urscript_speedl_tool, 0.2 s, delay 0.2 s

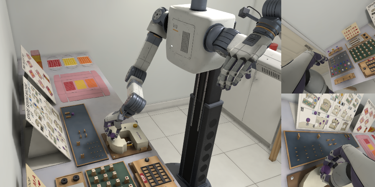R -101 776 1013, -1 100 0, -91 -1 42, 19, tips 16 29 125, 24 62 125, 6 63 126, -10 43 56, -22 41 51. L 291 325 706, 0 100 0, 85 0 53, 96, tips 15 12 123, 21 -106 124, 4 -106 125, -13 -107 122, -28 -104 102. Base. Camera 859, 2 48 88, 100 -4 0

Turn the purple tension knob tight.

speedl(in_tool([0.000, 0.000, 0.000, 0.00, 0.00, -0.61]), a=5) # right
rq_move(170) # right
set_thumb([-0.003, -0.017, -0.002]) # right
set_index([0.001, 0.021, 0.000]) # right
set_middle([0.000, 0.020, 0.000]) # right
set_ring([0.001, -0.007, 0.017]) # right
set_little([-0.002, -0.005, 0.010]) # right
speedl(in_tool([0.000, 0.000, 0.000, 0.00, 0.00, 0.00]), a=5) # left
rq_move(0) # left
set_thumb([0.000, 0.000, 0.000]) # left
set_index([0.000, 0.000, 0.000]) # left
set_middle([0.000, 0.000, 0.000]) # left
set_ring([0.000, 0.000, 0.000]) # left
set_little([0.000, 0.000, 0.000]) # left
set_base([0.000, 0.000, 0.00])
